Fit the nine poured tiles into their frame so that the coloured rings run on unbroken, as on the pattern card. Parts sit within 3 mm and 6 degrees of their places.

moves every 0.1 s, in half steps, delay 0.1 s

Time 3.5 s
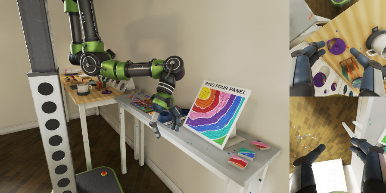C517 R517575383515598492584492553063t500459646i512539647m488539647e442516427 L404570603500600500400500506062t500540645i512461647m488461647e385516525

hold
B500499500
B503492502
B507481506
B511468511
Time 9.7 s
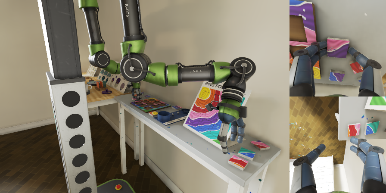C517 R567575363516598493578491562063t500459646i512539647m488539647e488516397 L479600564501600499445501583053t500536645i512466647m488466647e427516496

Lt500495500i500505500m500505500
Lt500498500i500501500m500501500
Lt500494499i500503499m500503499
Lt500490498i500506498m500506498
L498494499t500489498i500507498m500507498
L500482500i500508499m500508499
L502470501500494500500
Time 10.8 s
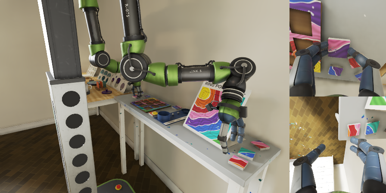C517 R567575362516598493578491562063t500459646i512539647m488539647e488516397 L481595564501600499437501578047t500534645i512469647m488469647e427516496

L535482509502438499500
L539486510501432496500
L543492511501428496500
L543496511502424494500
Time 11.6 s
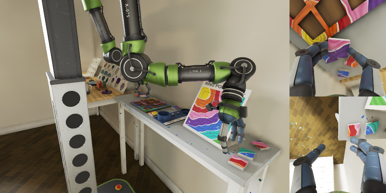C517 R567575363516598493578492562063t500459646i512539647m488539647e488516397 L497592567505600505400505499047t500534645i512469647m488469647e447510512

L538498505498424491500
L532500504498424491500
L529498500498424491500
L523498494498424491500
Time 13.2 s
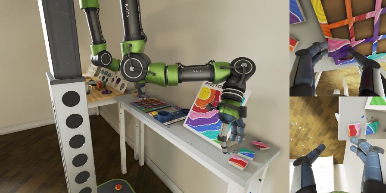C517 R567575362516598493578491562063t500459646i512539647m488539647e488516397 L490591543501600504532503405047t500534645i512469647m488469647e426516496

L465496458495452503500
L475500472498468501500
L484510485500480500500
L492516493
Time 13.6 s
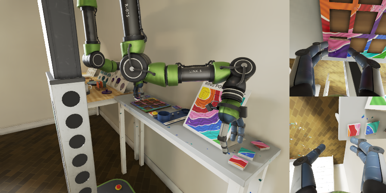C517 R567575362516598493578491562063t500459646i512539647m488539647e488516397 L485591537499600502553502415047t500534645i512469647m488469647e419516489

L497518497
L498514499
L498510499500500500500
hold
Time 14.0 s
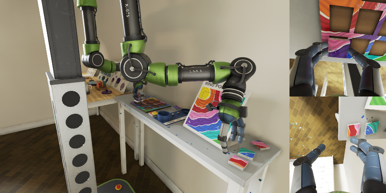C517 R567575363516598493578492562063t500459646i512539647m488539647e488516397 L485594537499600502554502416047t500534645i512469647m488469647e419516489

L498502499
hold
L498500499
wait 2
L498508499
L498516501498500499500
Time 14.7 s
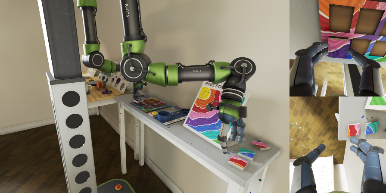C517 R567575363516598493578492562063t500459646i512539647m488539647e488516397 L485595537499600502554502416047t500534645i512469647m488469647e419516489

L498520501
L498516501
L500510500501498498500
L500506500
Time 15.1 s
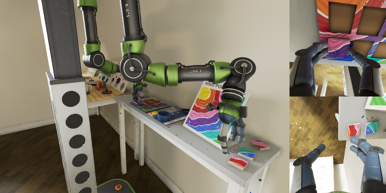C517 R567575363516598493578492562063t500459646i512539647m488539647e488516397 L485598537499600501554501416047t500534645i512469647m488469647e420516490

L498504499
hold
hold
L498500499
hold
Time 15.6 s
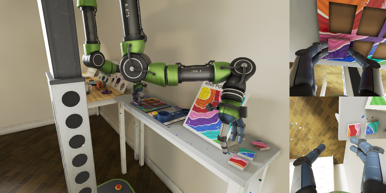C517 R567575362516598493578491562063t500459646i512539647m488539647e488516397 L485598537500600501555501416047t500534645i512469647m488469647e420516490

hold
hold
L498498499
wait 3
Lt500491499
Lt500496499i500504499m500504499
L498500499t500501500i500499500m500499500
Lt500502500i500498500m500498500
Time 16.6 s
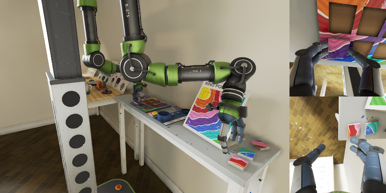C517 R567575362516598493578491562063t500459646i512539647m488539647e488516397 L485598537500600501555501416049t500535645i512469647m488469647e420516490

Lt500502500i500497500m500497500
Lt500502500i500497500m500497500
hold
Lt500500499m500498500
Lt500499500m500498500
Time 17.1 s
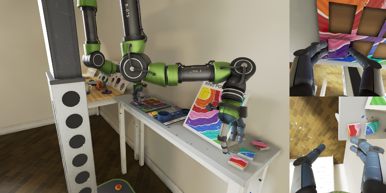C517 R567575362516598493578492562063t500459646i512539647m488539647e488516397 L485598537500600501555501416054t500537645i512466647m488466647e420516490

L498494499m500498500
L498484499
L496476507500506500500i500498500m500498500
L490474520502514499500t500501500m500499500
L483478543507526498500
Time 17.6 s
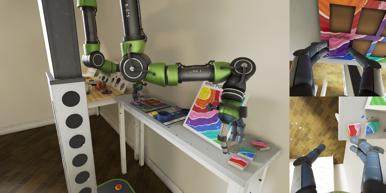C517 R567575362516598493578491562063t500459646i512539647m488539647e488516397 L484595539500600501552501415054t500536645i512465647m488464647e420516490

L477482562509536497500
L469486582514548496500
L462490597518558497500
L457494608519566499500
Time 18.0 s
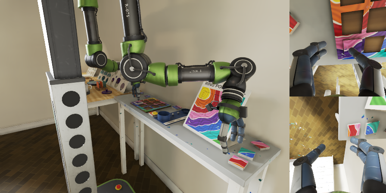C517 R567575362516598493578491562063t500459646i512539647m488539647e488516397 L480592552505600509527507404056t500537645i512464647m488464647e424516495

L454496611520570502500
L450496608517568505500
L447498599514566508500
L450500581508558509500
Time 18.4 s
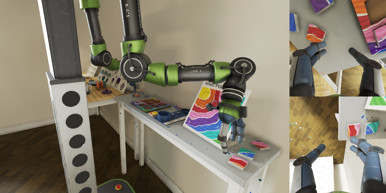C517 R567575363516598493578491562063t500459646i512539647m488539647e488516397 L472592571509598516486517403056t500537645i512464647m488464647e429515506

L457502560503546509500
L468506538500530508500
L482514519495516509500
L493516508494506506500
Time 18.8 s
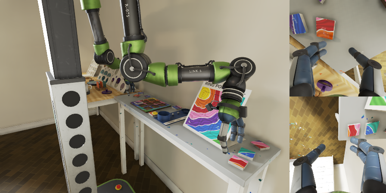C517 R567574363516598493578491562063t500459646i512539647m488539647e488516397 L466593580508599514464516408056t500537645i512464647m488464647e431513513

L499512502
hold
L499502498
hold
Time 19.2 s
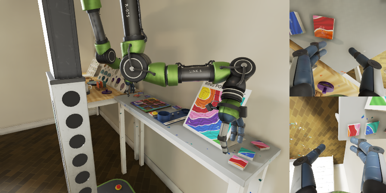C517 R567575363516598493578492562063t500459646i512539647m488539647e488516397 L466595580506599512463514408056t500537645i512464647m488464647e433512515

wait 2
L509490511502500499500t500504501i500497500m500496500
L522484525502502499500
L543482544502504499500i500497500
L557486553500506500500t500501500
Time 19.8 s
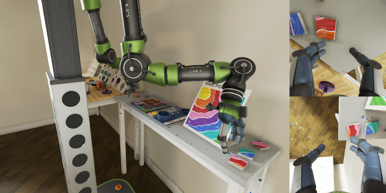C517 R567574363516598493578491562063t500459646i512539647m488539647e488516397 L467594582507599513463515408060t500540646i512462647m488462647e433512516

L561494541492508506500
L554502521483510509500
L536510498480510511500
L519512485483508507500
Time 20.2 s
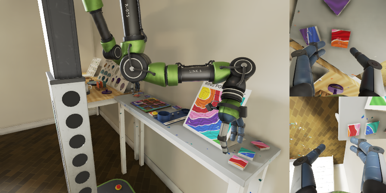C517 R567575363516598493578492562063t500459646i512539647m488539647e488516397 L479593589503600507458508410062t500540646i512461647m488461646e445503533

L505510483
hold
hold
hold
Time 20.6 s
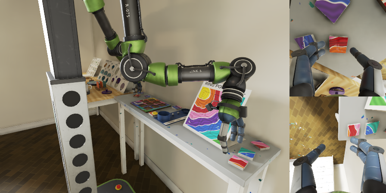C517 R567574363516598493578492562063t500459646i512539647m488539647e488516397 L480595587501600502455502411062t500540646i512461647m488461646e447501535

hold
L500518500500498500500
L501534498500494500500
L499534498
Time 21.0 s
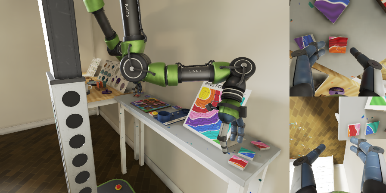C517 R567575363516598493578492562063t500459646i512539647m488539647e488516397 L480597587501600501456502410062t500540646i512461647m488461646e449499537

L499520498
hold
hold
hold
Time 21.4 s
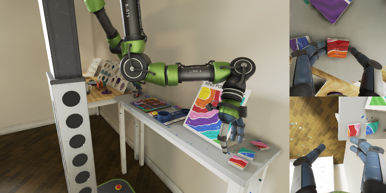C517 R567574363516598493578492562063t500459646i512539647m488539647e488516397 L480600587501600501458502409063t500541646i512461647m488461646e450497540

hold
Lt500496500i500504500m500504500
Lt500495500i500505500m500505500
Lt500495500i500505500m500505500
Lt500495500i500505500m500505500
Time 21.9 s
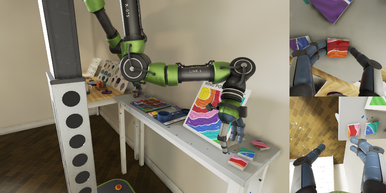C517 R567575363516598493578492562063t500459646i512539647m488539647e488516397 L480600587501600501458502409056t500537646i512464647m488464647e450497540

Lt500495500i500505500m500505500
Lt500495500i500505500m500505500
Lt500499500i500501500m500505500
Lt500497499i500502499m500502499
Lt500493498i500505499m500504499
Lt500489497i500508498m500506498
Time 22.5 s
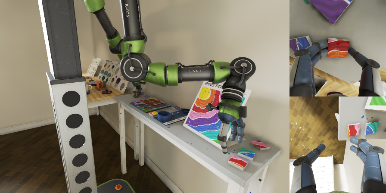C517 R567574363516598493578492562063t500459646i512539647m488539647e488516397 L480600587501600501458502409049t500534645i512468646m488468646e450497540

L499496498m500507499
L498486499t500490498i500508499m500508499
L499474498500502500500
L502466499500508500500
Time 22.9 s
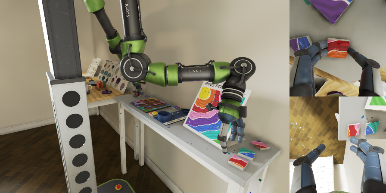C517 R567574363516598493578492562063t500459646i512539647m488539647e488516397 L480599587501600501457502410047t500532645i512468647m488468646e449499538

L509464497499518502500
L520468498499530502500
L526476497498542501500
L530486490498554499500
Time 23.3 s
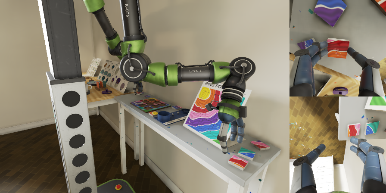C517 R567574363516598493578491562063t500459646i512539647m488539647e488516397 L483594587500600501447501415047t500532645i512468647m488468647e449500536

L531492480500564500500
L527496466500570500500
L524496457500574500500
L520498448499574502500
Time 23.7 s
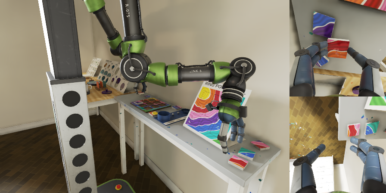C517 R567575363516598493578492562063t500459646i512539647m488539647e488516397 L489592582501600500415501447047t500532645i512468647m488468647e453502530

L519498443500574500500
L518498441500574500500
L517498438500576500500
L515496438500576500500
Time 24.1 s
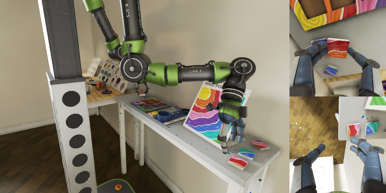C517 R567575363516598493578492562063t500459646i512539647m488539647e488516397 L492592572500600499400500491047t500532645i512468647m488468647e450508518

L513496437500576500500
L515496438501574498500
L515496438501574498500
L515494438501574498500
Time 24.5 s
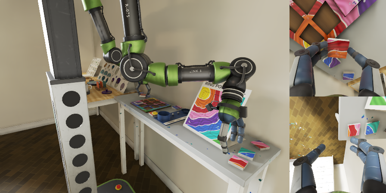C517 R567575362516598493578492562063t500459646i512539647m488539647e488516397 L495592562500600499405500531047t500532645i512468647m488468647e445511509

L512494439501574498500
L511494443501570498500
L511494449499564498500
L510494459498552499500
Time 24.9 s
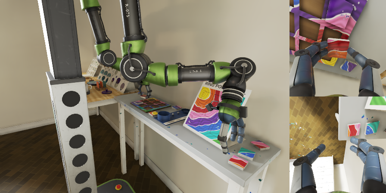C517 R567575362516598493578492562063t500459646i512539647m488539647e488516397 L498591550501600499431501573047t500532645i512468647m488468647e435515498

L507498469498538499500
L502506480500524500500
L501514490501514498500
L499516496
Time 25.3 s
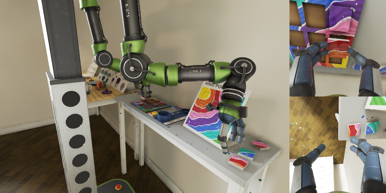C517 R567575362516598493578492562063t500459646i512539647m488539647e488516397 L499591546500600499445501584047t500532645i512468647m488468647e432516496

L499516498
L498512499
hold
L498502501
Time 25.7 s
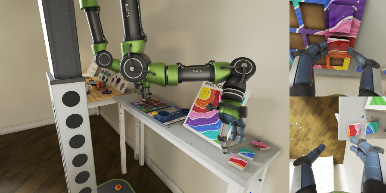C517 R567575362516598493578492562063t500459646i512539647m488539647e488516397 L499594546501600499447502585047t500532645i512468647m488468647e432516496

hold
L496500499
hold
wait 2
L498508501499498498500
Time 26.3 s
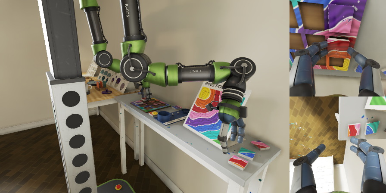C517 R567575362516598493578492562063t500459646i512539647m488539647e488516397 L499594546501600499447502585047t500532645i512468647m488468647e432516496

L496514501
L496518501
L498514499
L500510500
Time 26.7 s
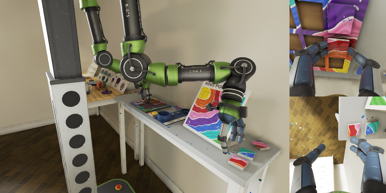C517 R567575362516598493578492562063t500459646i512539647m488539647e488516397 L499597546502600498446503584047t500532645i512468647m488468647e433516496

L498506499
hold
hold
Lt500492499i500509498m500509498
hold
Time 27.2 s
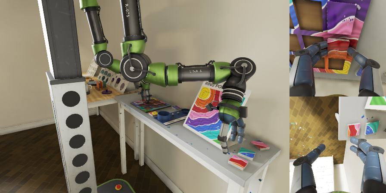C517 R567575362516598493578491562063t500459646i512539647m488539647e488516397 L499598546502600498446503584047t500532645i512468647m488468647e433516497

hold
R506508500502508499500 Lt500495499i500504499m500504499
R516520501502516499500 Lt500499499i500499500m500499500
R532536504505528497500 Lt500501499i500498500m500498500
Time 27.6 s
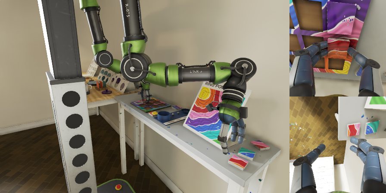C517 R568575362516598494579491560063t500459646i512539647m488539647e488516397 L499598546502600498446503584048t500533645i512468646m488468646e433516497

R546550506507538498500 Lt500502500i500497500m500497500
R560560508511550499500 L500500500t500502500i500497500m500497500
R570562511515558500500 L500498500
R575554514516566503500 L498488499t500502500
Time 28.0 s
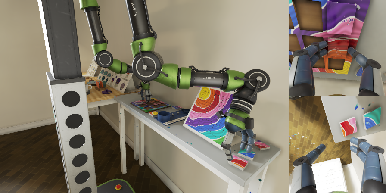C517 R579586364515599495593488534063t500459646i512539647m488539647e504514393 L499598546502600498446503584053t500535645i512465646m488465646e433516497

R573542520515570507500 L496474501
R563524521513572512500 L484460510
R546510520512574514500 L469450520t500501501
R525502514512574514500 L450442535
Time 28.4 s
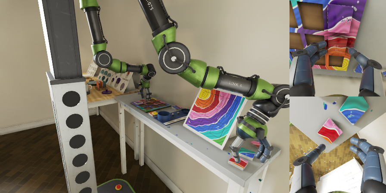C517 R591593367507600498599493490063t500459646i512539647m488539647e525505387 L497592547502600498446503584055t500537645i512464646m488464646e430516495

R507498511511574512500 L434434545
R496496507510574509500 L421428553
R491496508508574507500 L418422557501500502500
R491496508508574507500 L417418559
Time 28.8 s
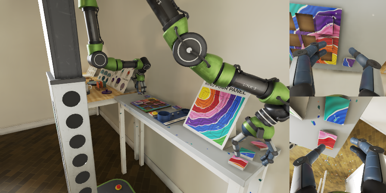C517 R591593369501600502585500447063t500459646i512539647m488539647e531501383 L485580556502600498446503584056t500537645i512464646m488464646e423516492

R493496508507574504500 L417418559503500503500
R497496510507574504500 L417418559
R500496513507574504500 L418420557
R508494515506574506500 L423424554
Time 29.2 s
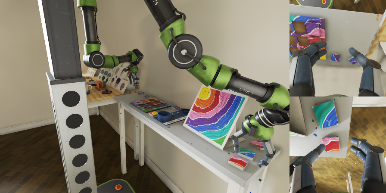C517 R591592371499600506552506415063t500459646i512539647m488539647e527503381 L470565567501600499446502584056t500537645i512464646m488464646e420516490

R514494517505574506500 L429430547501500502500
R518496518503574505500 L442444539
R520496523501576504500 L457458531
R520496529498576506500 L476476518
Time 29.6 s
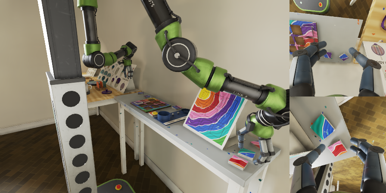C517 R594592374498600508515508401063t500459646i512539647m488539647e524505381 L461555573501600499446501584056t500537645i512464646m488464646e420516490

R520494537496574505500
R517496541493574504500 L496498501
R515496540491572502500
R512496537489568501500
